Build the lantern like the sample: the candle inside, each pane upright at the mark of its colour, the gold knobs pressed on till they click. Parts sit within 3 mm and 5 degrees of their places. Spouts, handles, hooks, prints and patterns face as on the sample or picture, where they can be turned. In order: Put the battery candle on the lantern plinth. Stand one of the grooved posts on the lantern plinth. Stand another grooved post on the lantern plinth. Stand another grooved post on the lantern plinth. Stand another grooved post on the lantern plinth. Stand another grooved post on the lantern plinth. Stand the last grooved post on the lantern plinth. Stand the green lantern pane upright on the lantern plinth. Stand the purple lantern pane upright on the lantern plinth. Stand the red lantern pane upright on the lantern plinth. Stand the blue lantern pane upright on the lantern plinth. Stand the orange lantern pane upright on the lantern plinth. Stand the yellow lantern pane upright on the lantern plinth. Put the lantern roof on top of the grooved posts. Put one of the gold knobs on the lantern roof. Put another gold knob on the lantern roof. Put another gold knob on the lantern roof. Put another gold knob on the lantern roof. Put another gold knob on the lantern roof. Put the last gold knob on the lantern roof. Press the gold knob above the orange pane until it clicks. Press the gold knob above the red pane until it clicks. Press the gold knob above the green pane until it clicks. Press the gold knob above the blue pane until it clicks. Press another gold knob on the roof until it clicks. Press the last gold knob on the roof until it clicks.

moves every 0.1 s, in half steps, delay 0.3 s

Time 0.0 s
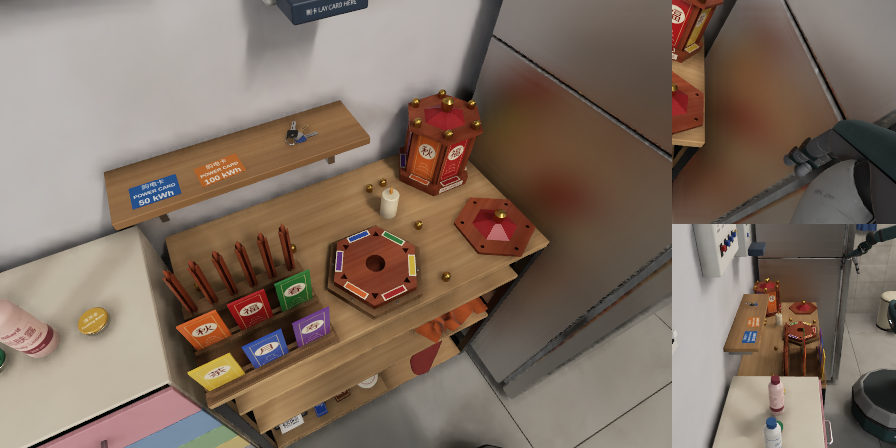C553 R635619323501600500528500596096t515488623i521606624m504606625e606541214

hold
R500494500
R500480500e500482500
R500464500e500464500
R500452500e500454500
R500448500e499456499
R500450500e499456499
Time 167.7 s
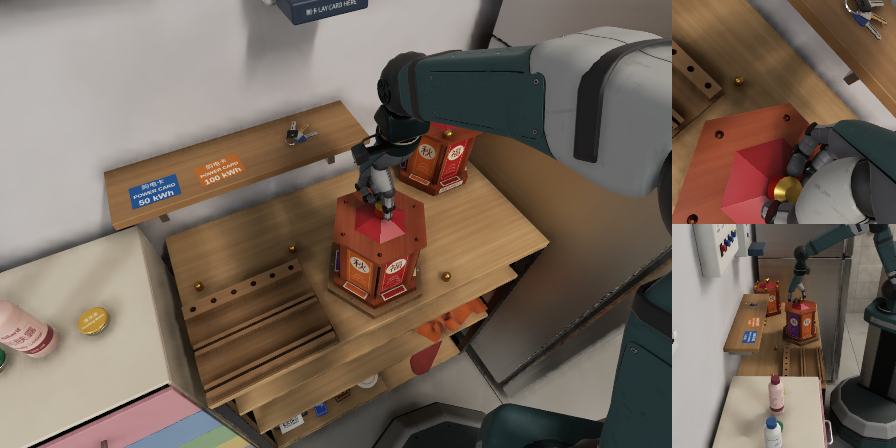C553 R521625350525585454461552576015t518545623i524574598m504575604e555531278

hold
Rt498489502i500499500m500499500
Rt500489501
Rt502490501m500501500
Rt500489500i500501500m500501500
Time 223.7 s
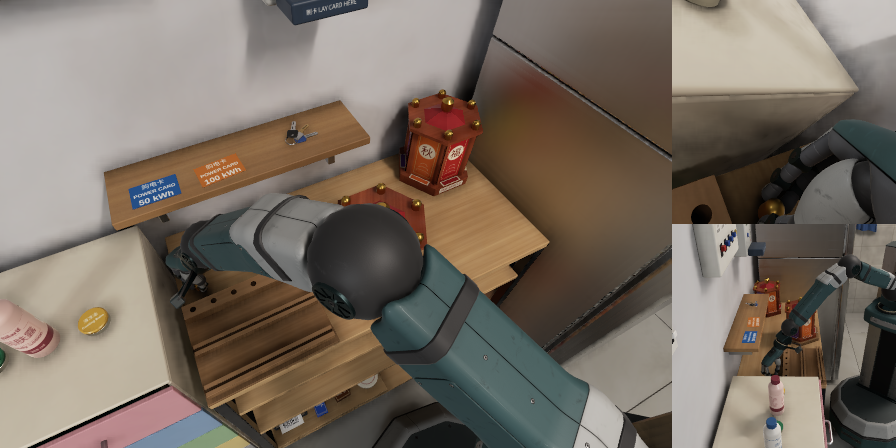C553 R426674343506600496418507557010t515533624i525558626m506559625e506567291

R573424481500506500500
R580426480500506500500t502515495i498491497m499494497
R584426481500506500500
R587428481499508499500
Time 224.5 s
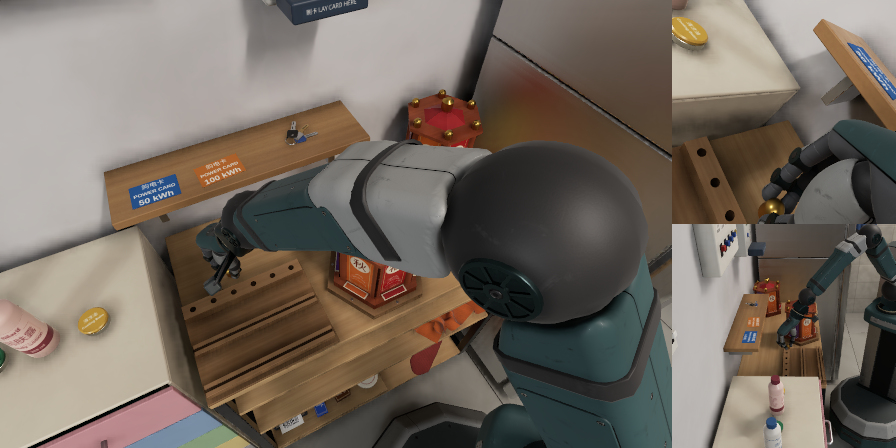C553 R453646335504600496422506563009t515534624i524558626m506558625e528540279

R601446496499514499500
R605452497499516499500
R608458500499518499500
R610468503499520499500
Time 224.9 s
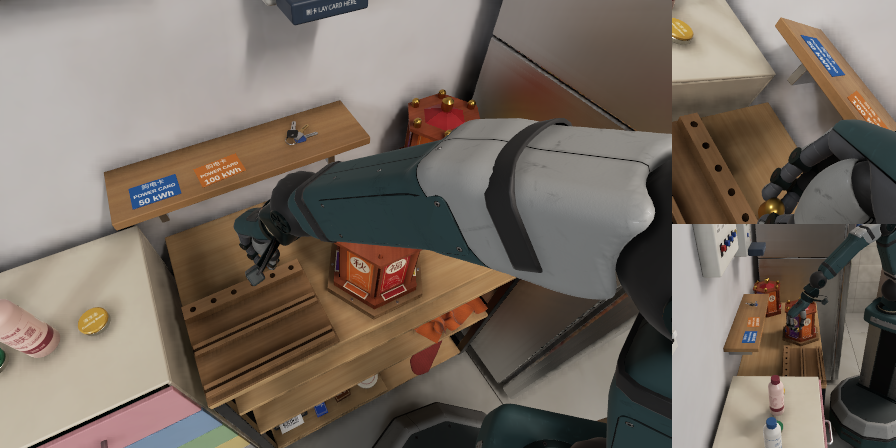C553 R472633333504600496428506569009t515534624i524558626m506558625e544530269

R613480506499522499500
R613492509500524497500
R611502510500524497500
R599512511500522497500
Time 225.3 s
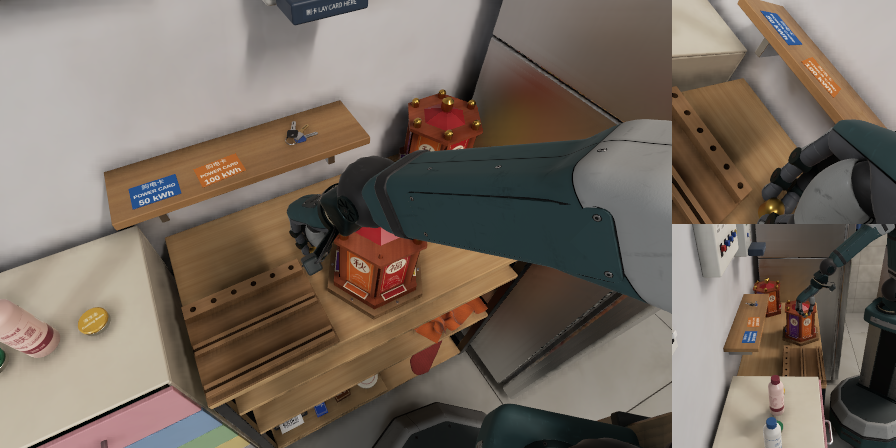C553 R493625332503600495437506578009t515534624i524558626m506558625e559525258

R576516511500518497500
R546514508499512499500
R524508505
Ri497490496
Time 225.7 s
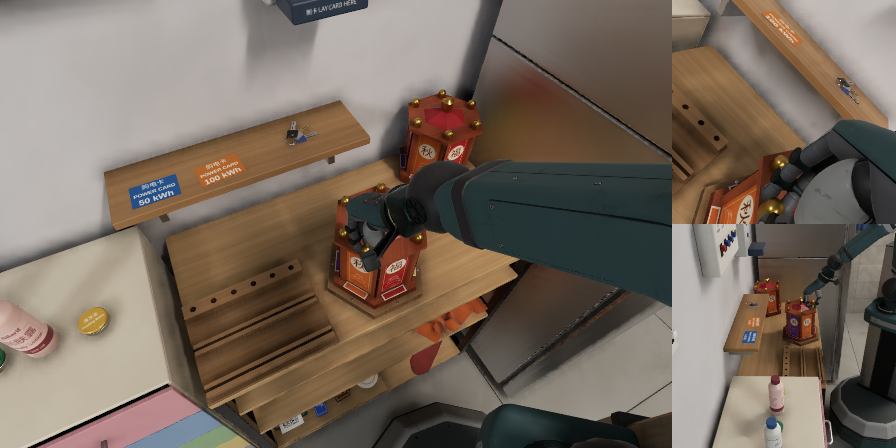C553 R514626333503600494450507587009t515534624i524558626m506558625e567524249

R503500503501500499500
hold
hold
R501502501
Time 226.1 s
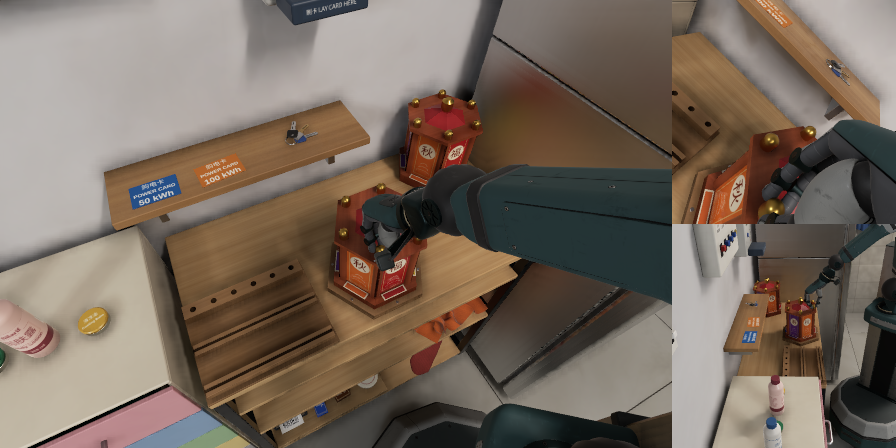C553 R518628333503600493454507588009t515534624i524558626m505558625e567524248

R503506503
R501510504501502501500
R500512503
R501512501
R500510500
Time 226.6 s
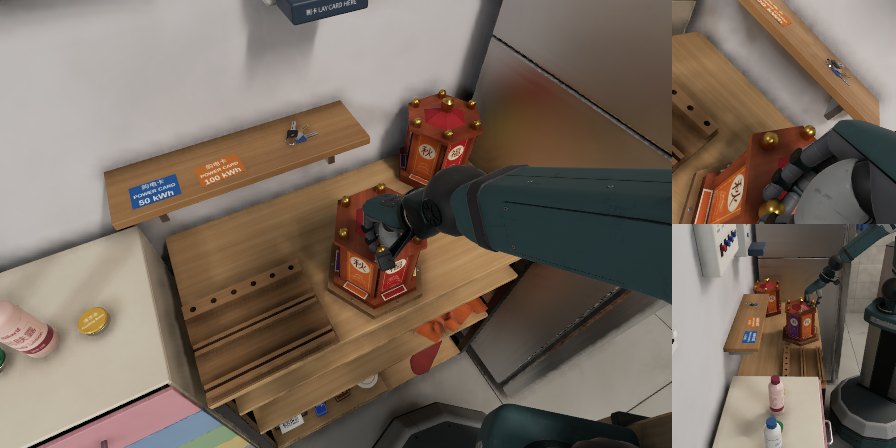C553 R518628334503600494454507588009t515534624i523558626m505558625e567524249

R500508500
R500506500
hold
hold
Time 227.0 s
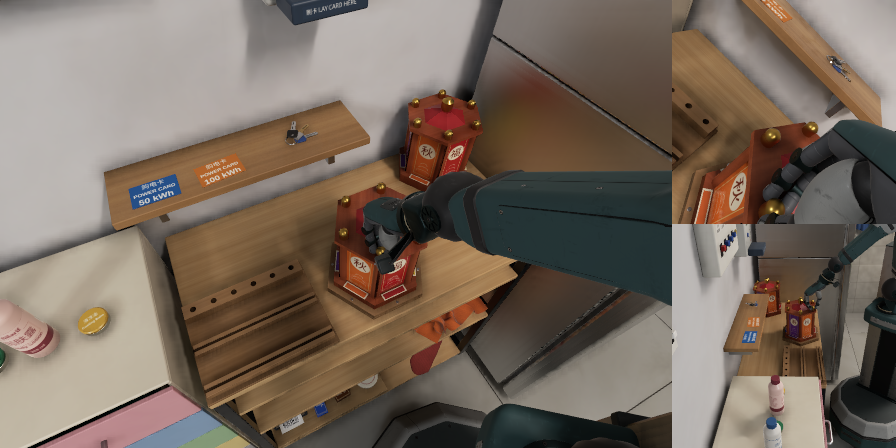C553 R518631334502600494454506589009t515534624i523558626m505558624e566524250

Rt501508498i499494498m500497499
Rt500501500i500499500m500499500
Rt500498500i500502500m500502500
Rt500497500i500504500m500504500
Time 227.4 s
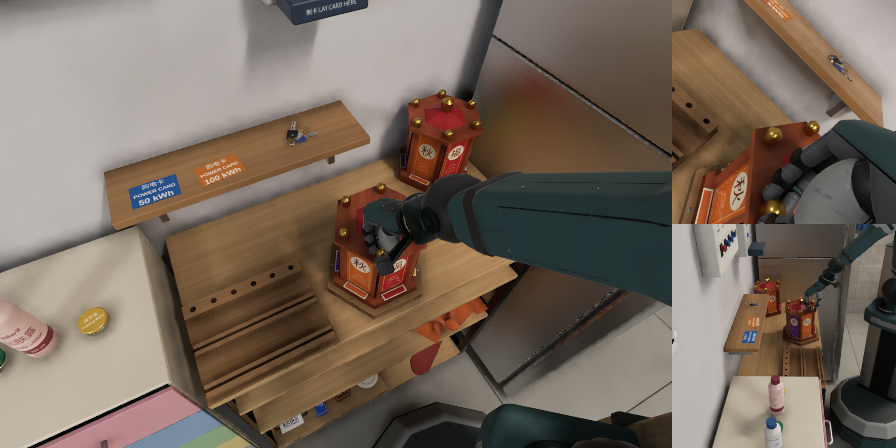C553 R518631334502600495454506589009t515533624i523558625m505558624e566524250

Rt500494500i500509500m500508500
Ri500508500m500507501
Rt500497500i500505500m501504501
hold
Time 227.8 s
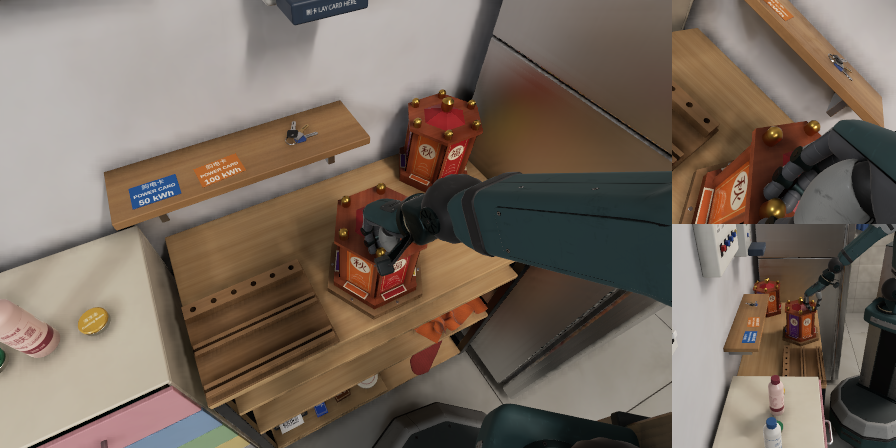C553 R518631334503600494454506589016t515530624i524561626m505561624e566524251

hold
Rm500501500
R500494500
R500480500
R500470500
R500470500497500497500
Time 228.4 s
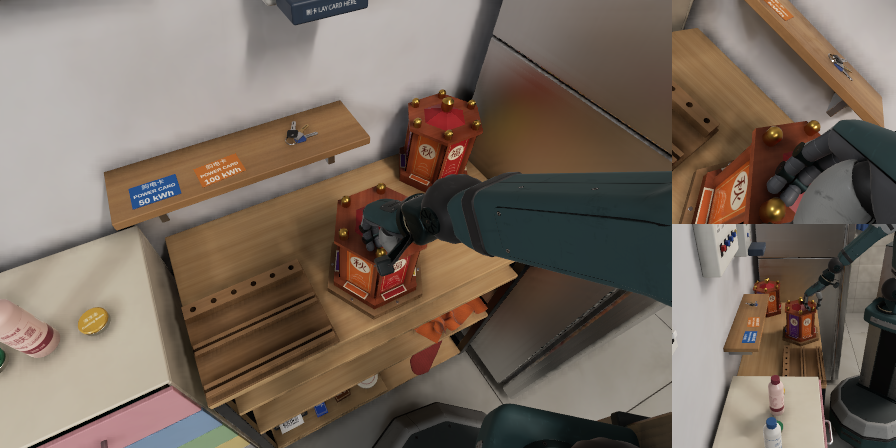C553 R518631334503600494454506589026t515526624i524567626m506567625e566524251

R500478500494500497500
hold
R500496500
hold
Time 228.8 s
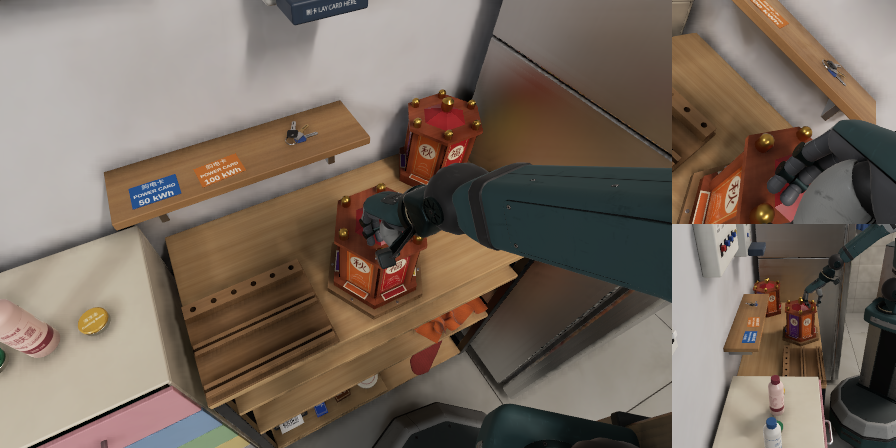C553 R518626334503600494454507589026t515526624i524567626m506567625e567524248

hold
Rt501506500i500495500m500495500
hold
Ri500494500m500495500
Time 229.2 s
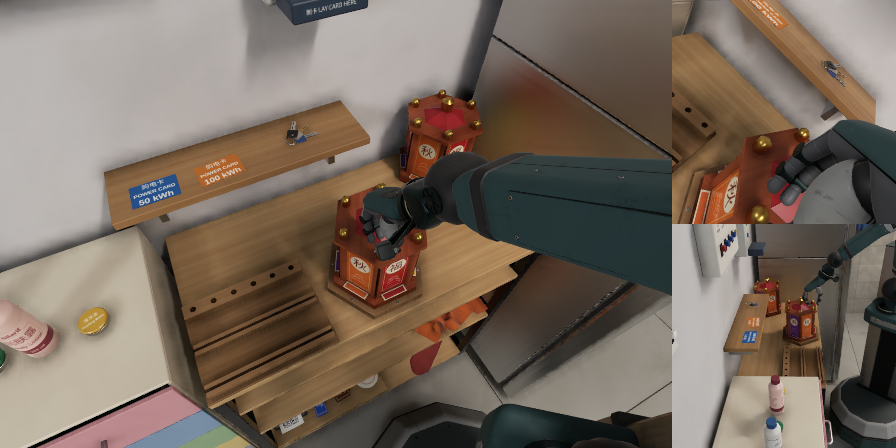C553 R518625334504600492454509589026t515526624i524567626m506567625e568524247

Rt500504500i500494500m500495500
Rt500504500i500494500m500495500
Rt500504500i500494500m500495500
Rt500505500i500494500m500494500
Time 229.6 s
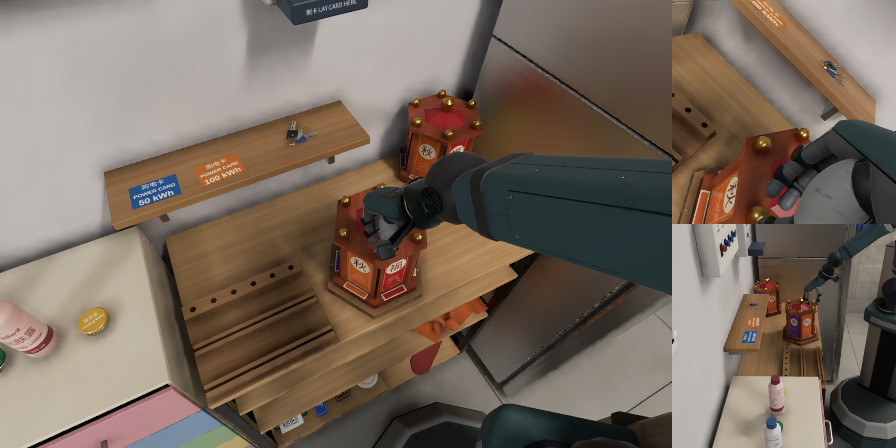C553 R518625334504600492454509589015t515532624i524561626m506562626e568524247

Rt500505500i500494500m500494500
Rt500505500m500494500
Rt500505500i500497499
R500502500t500505498i499496498m500497498
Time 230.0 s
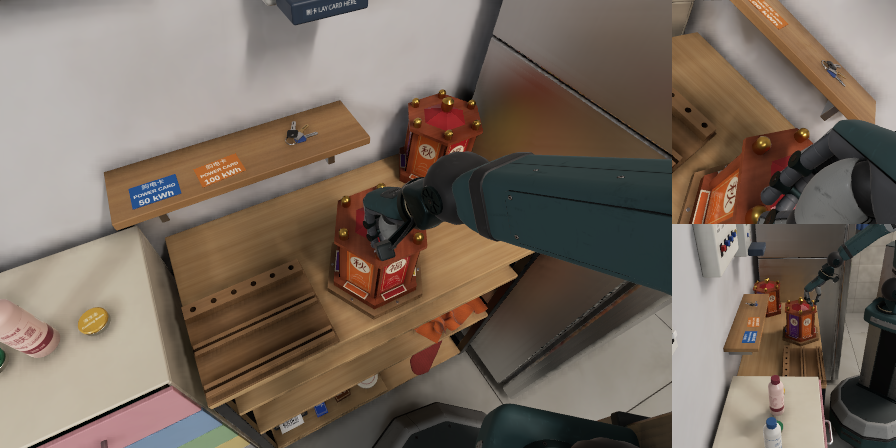C553 R518625334504600492454509589002t516537625i524554626m506555626e568524247

R500508500t501518493i498491496m499491495
R500510500
R500510500t501507498i499496499m500496499
R501510499t500501500i499499500m500499500
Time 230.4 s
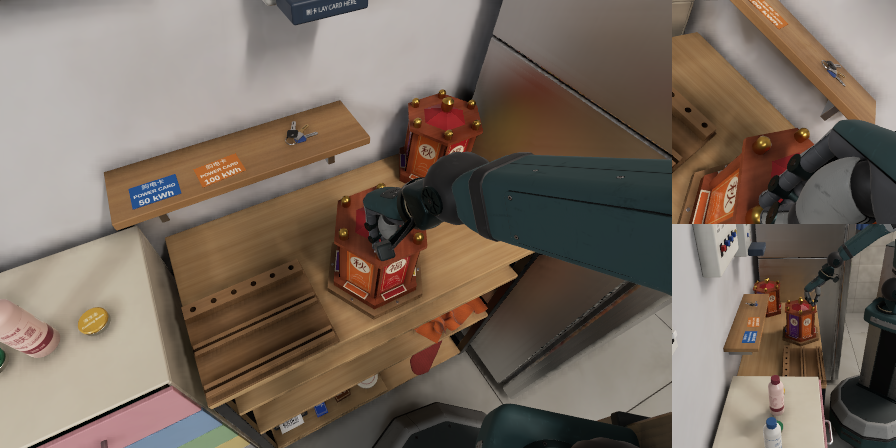C553 R518625334504600492454509589000t515542624i524550625m506550625e568524248

R501514499
R500516500t500506498i498497499m500498499
R499522499t500506498i499494498
R500524497
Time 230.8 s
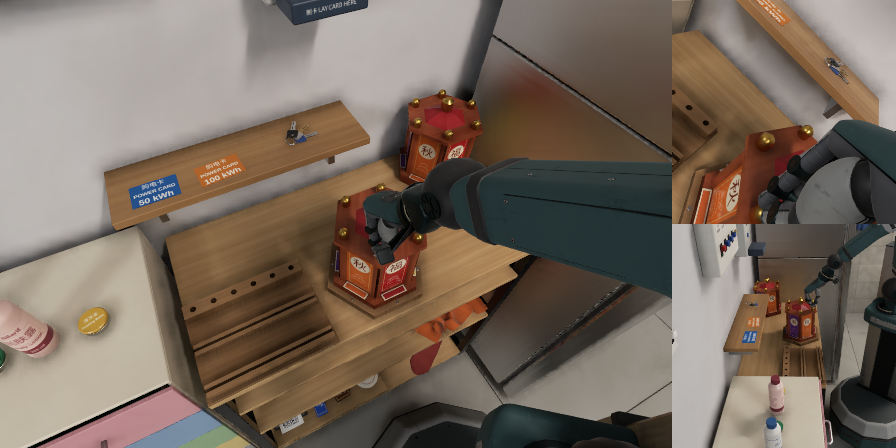C553 R518627334504600492454509589000t516542624i524550626m506549625e567524249

hold
hold
R501500499499498499500
R504480499
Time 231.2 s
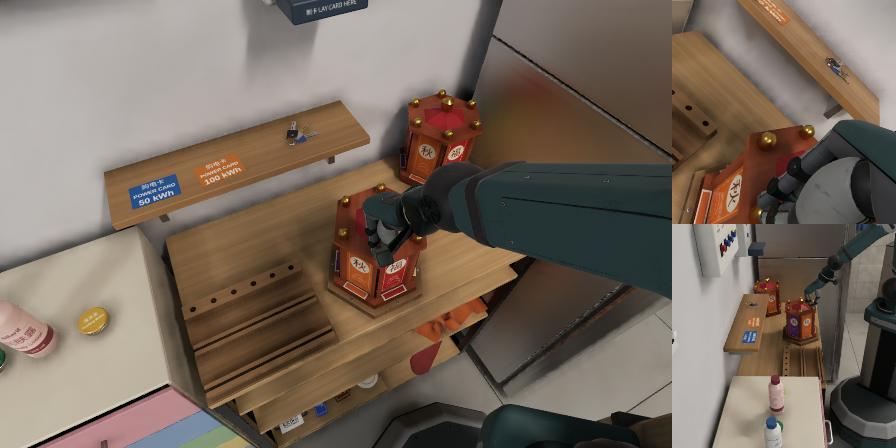C553 R518628334503600493454508589000t516541624i525549625m506548624e566524250

R510474505500502500500t500507498m500498499
R524478511500508500500t500503499i498500500m500500499
R546490523500516500500
R566498534500520500500t500505498i498499499m500499499
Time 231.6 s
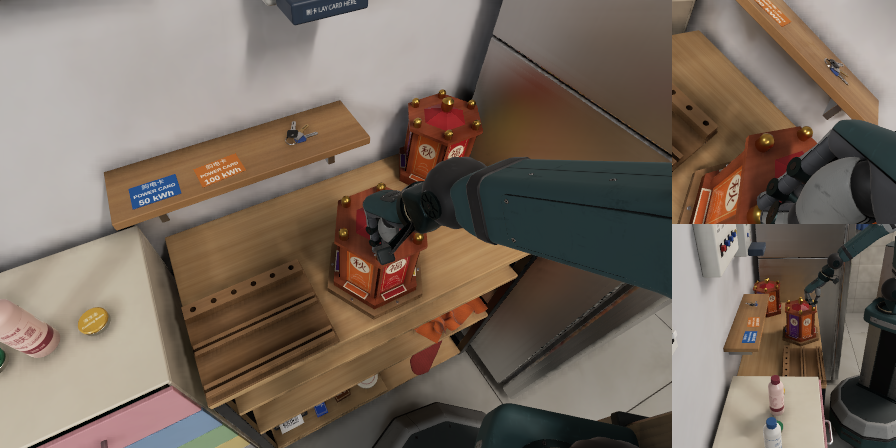C553 R518626334504600493454508588000t516542624i525548625m506549625e567524248

R570502533500522500500t500509497i499496498m499497499
R560502529500518500500t501512496i499495498m499495498
R539508518500510500500t501512496i498494498
R521514510501504499500t500504499i499497499m500498499
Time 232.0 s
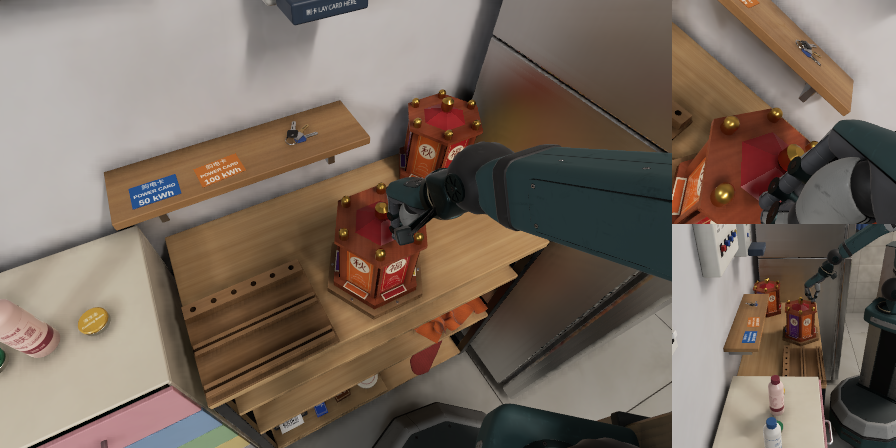C553 R528624339503600492465508593000t515542624i523550626m507550624e568524246

R510514505t500501500i499498499m500499500
R504514502t500501499i500499499m499500500
R503516500m499500500
R500520500t500503498i500498499m500499499
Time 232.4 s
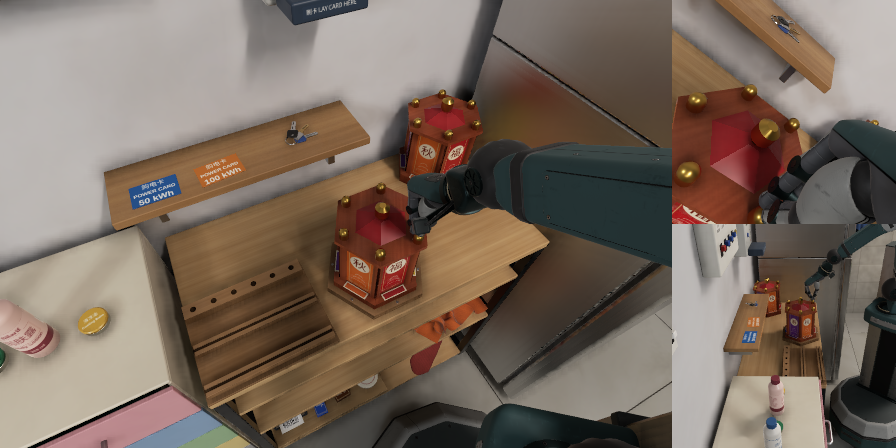C553 R535626342502600492471508595000t515543624i524550626m506549625e567524248

R501524499t501510497i498491498m501495498
R500528497497500500500t500507498i498493498m501497499
R500528497
Rt500507498
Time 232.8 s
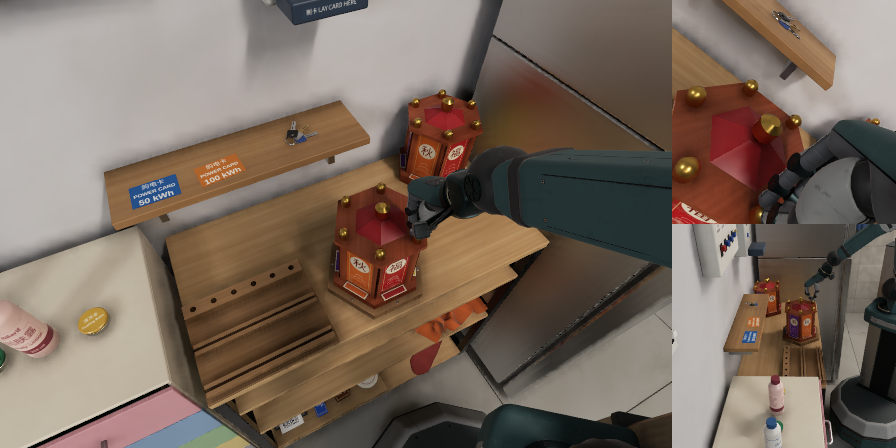C553 R535628343502600493471507595000t515542624i524551625m506549624e567524250

Ri498495498
hold
R502524496
R502508496
R503488497
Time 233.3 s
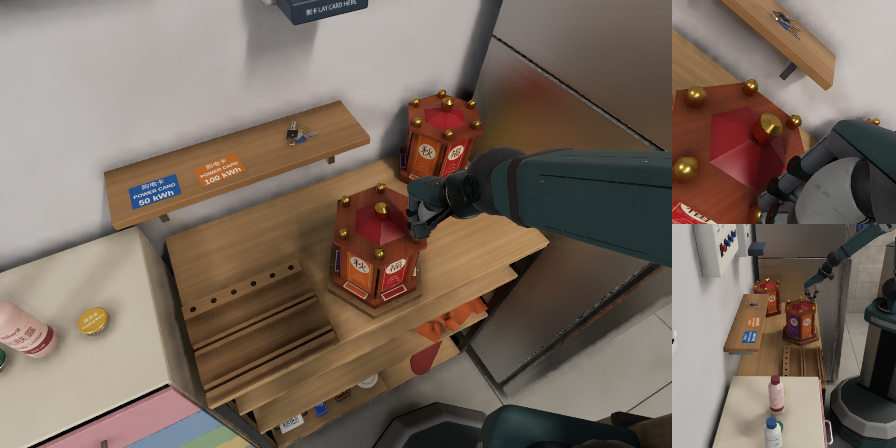C553 R535628343502600493471507596000t516541624i524549625m506548624e567524250

R503478503
R503474511500502500500i499497499m499499499
R502484531500504500500t500507498i499498499
R503496552500504500500t500508498i498497499
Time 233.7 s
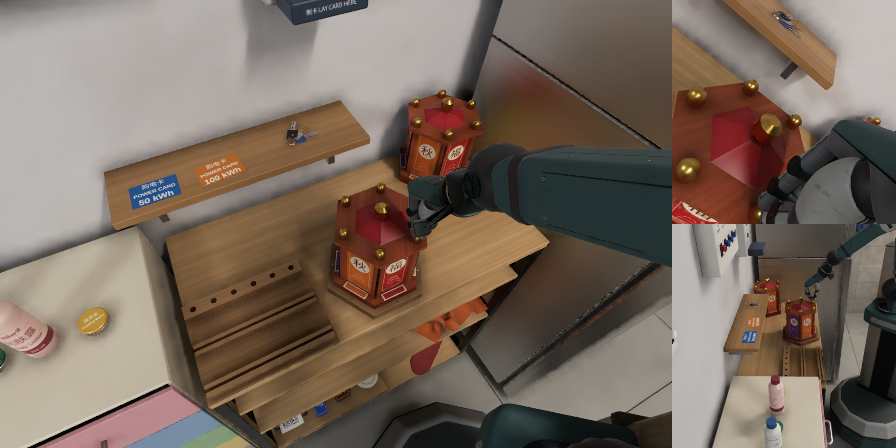C553 R535626343503600492471509595000t516542624i524549625m507548624e567525249

R505502569500506500500t500509497i498496498m500497499
R507502571500506500500t501509497
R505504558
R503508538503502500500t500507497i499496498m500497498
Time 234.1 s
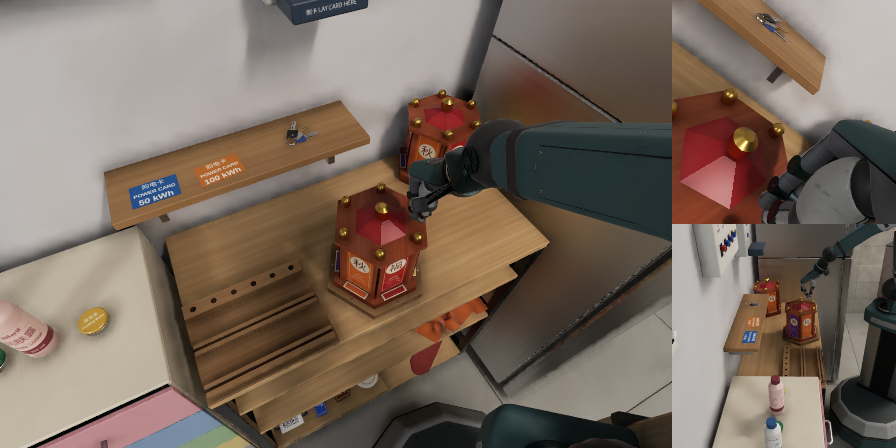C553 R535624350502600492474509596000t515543624i524550626m506549624e566524253

R504510518501502501500t500502499i499498499m500500499
R503512506i499499500
R500512500t500502499
R500512500i500498499m500499500
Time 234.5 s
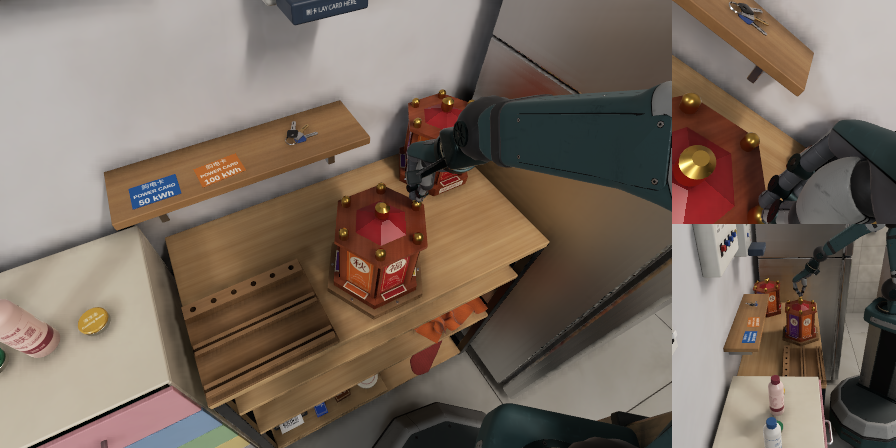C553 R536625361502600492477509597000t516543624i524550625m506549625e563526263

R500514500
R501518499t501510497i499494498m499496499
R500524497t502520492i497490496m499492496
R500528497t501514495m500494498
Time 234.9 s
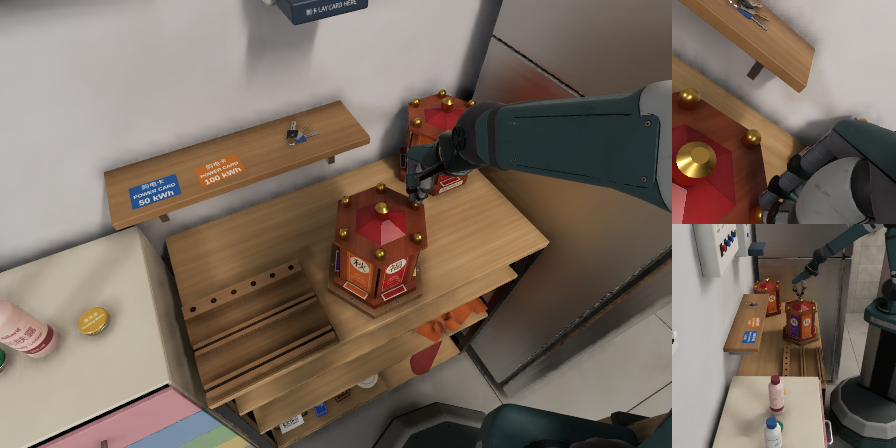C553 R536627361502600492477509597000t516542624i524551625m506549624e563526265

R500528497t500508497i497491497m500497499
Rt500505499i498493498m500499500
hold
hold
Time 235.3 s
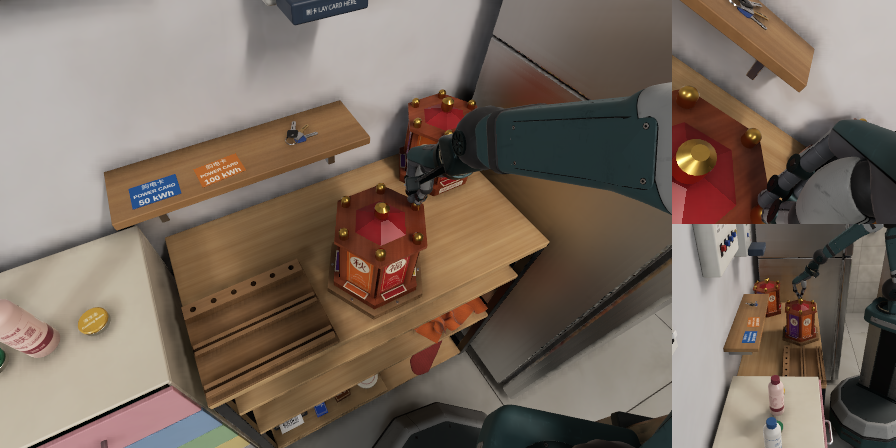C553 R536628361501600493477507597000t516543624i525551626m506547624e563526266

R501506499
R501488499t500505498
R497478503
R490474504500498500500t499501500i499500500m501502501
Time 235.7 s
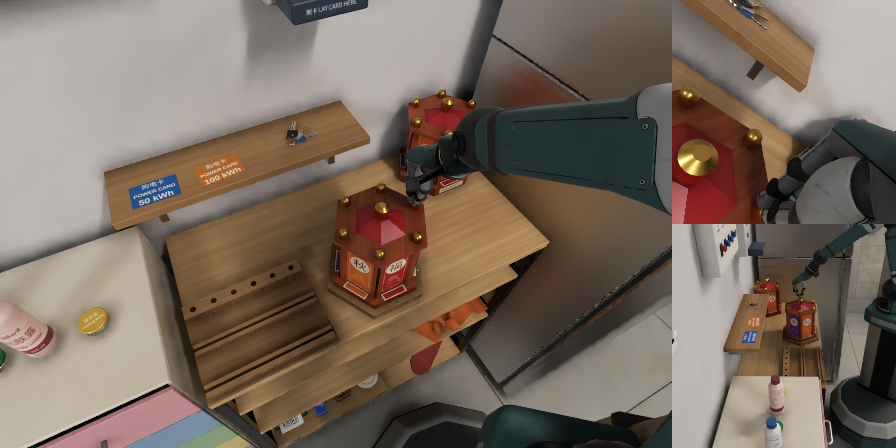C553 R536628361502600493477507597000t516543624i525549625m506547624e563526266

R474484516500494500500t500502499i498501500m501502500
R457496530500492500500m500501500
R444500539500490500500t500505498i499499499m500499499
R438502539500490500500t500509497i499497498m500498498
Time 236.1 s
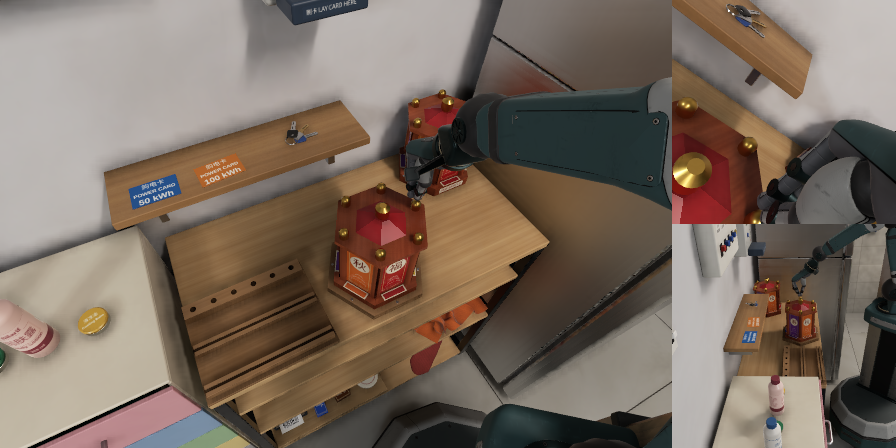C553 R535624362502600492476508597000t516542625i525549625m506549625e563526264

R450504531500492500500t501511496i499496498m500497498
R467508520500494500500t500505499i500500499m500500501
R484512509t500503499i500501500m500501501
R491512503t500502499i501501500
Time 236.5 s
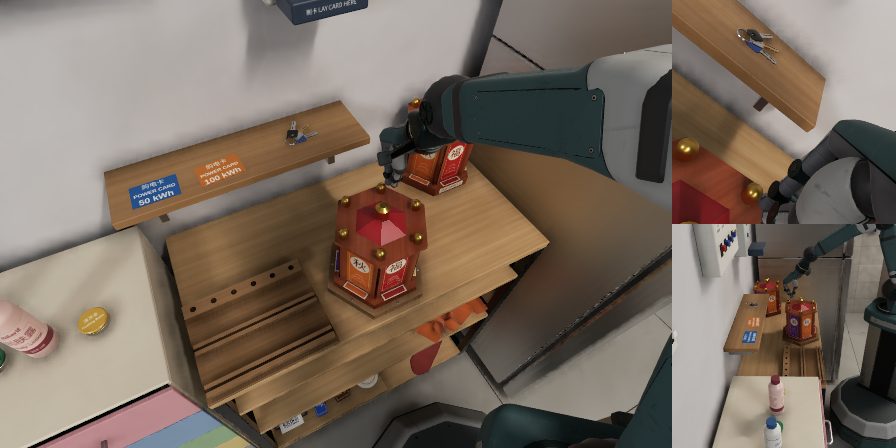C553 R524624370503600491469509595000t515542624i523548625m506549624e560528272

R497512500501500501500t500502499i501502500
R499512499
R501516499m499501500
R500518500t500504499i501500500m499499500
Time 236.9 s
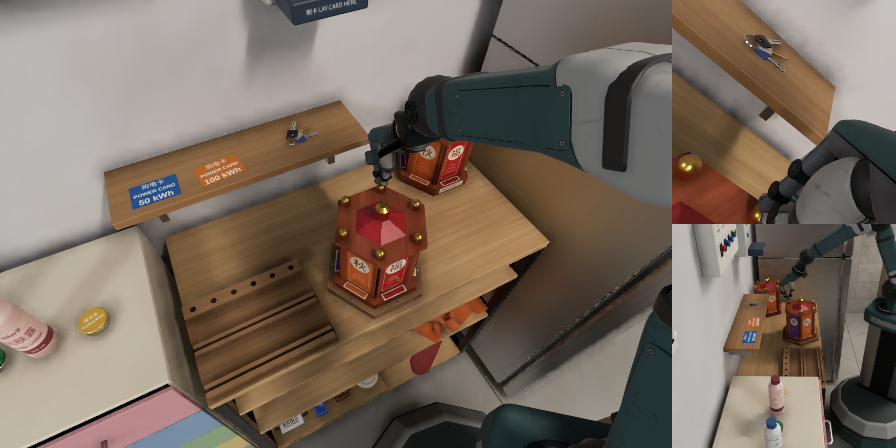C553 R521626372503600491468509594000t515541624i524548625m506549625e558530276

R500522500t500507498i500496499m500498500
R499528499
R500528497i498497499
Rt500506498i498501499m500501500
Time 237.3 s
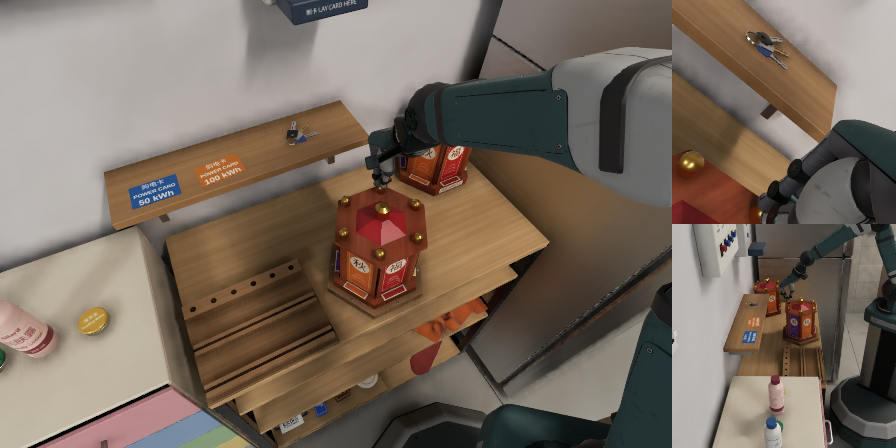C553 R521628372502600493468508594000t515541624i524548625m505548624e557530277

Rt500507498i498500499
Rt500508498i498498499m500499500
R503524497i498495498m500498500
R503508497
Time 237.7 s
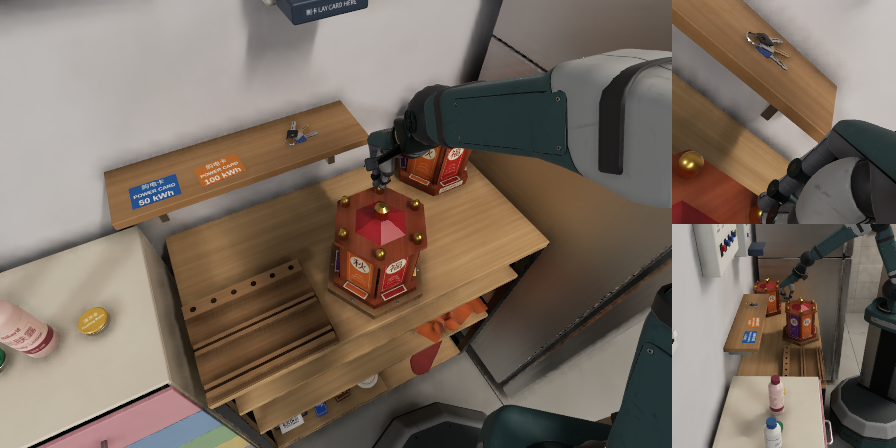C553 R521628372502600493468507594000t515541624i524549625m506548624e557530277

R501490499
R499478499
R493472496500498500500
R473482487500494500500t501504499i500502500m501502500
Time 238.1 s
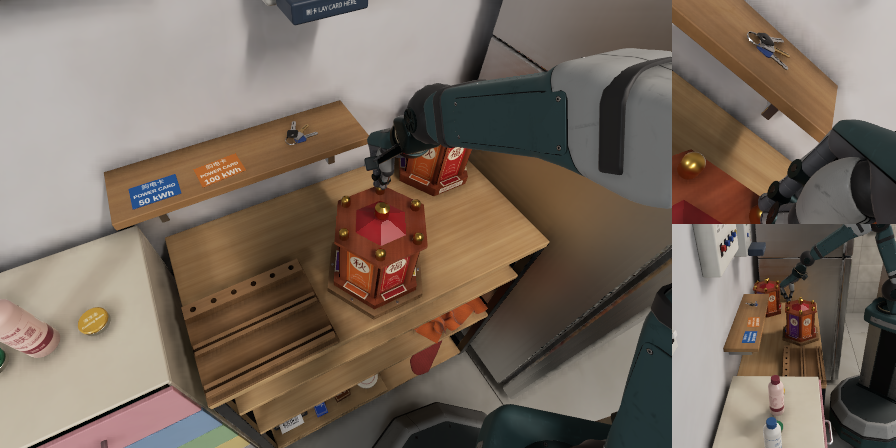C553 R521628371503600492468508594000t515541625i523548625m506547624e557530277

R455494479500488500500m500501500
R440500471500486500500t501506498i500501500
R434502468500484500500t501508497i500499499m500498499
R444504473500486500500t501509497
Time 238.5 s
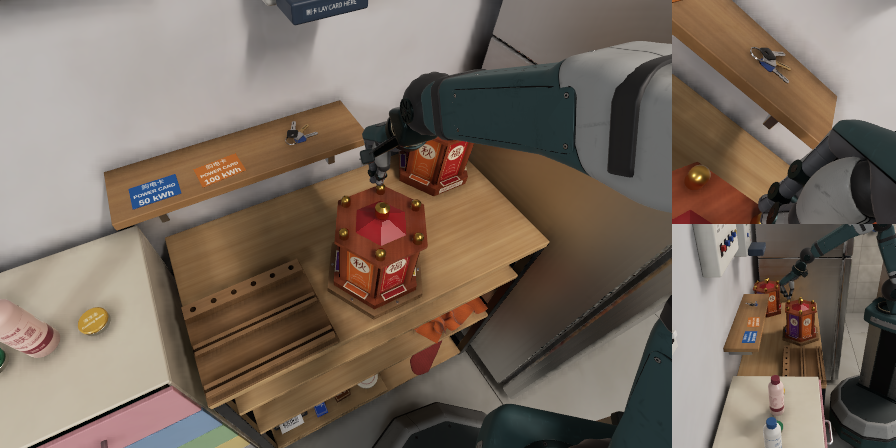C553 R517624370503600492465508593000t515541625i523547625m506549625e557529275

R460508480500490500500t501507497
R479512490t501503499i500501500m500501500
R490512495t500502499i500502500
R497512500t500503499
